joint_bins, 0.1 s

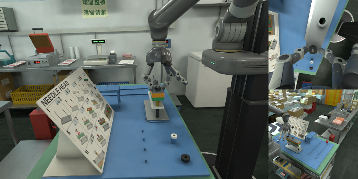R joints -83 46 -74 129 -104 -63 -25, 437 147 190, 0 0 -100, -98 -22 0, 35, tips 0 -30 176, 30 124 157, 0 28 178, -30 123 158. Torso joints 885. Base. Camera 541 902 458, 1 -94 -35, -100 0 -3

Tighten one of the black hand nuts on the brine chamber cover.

128 128 128 128 128 128 128 41 128 128 128 128 128 128 128 128 128 128 128 128 128 128 128 128
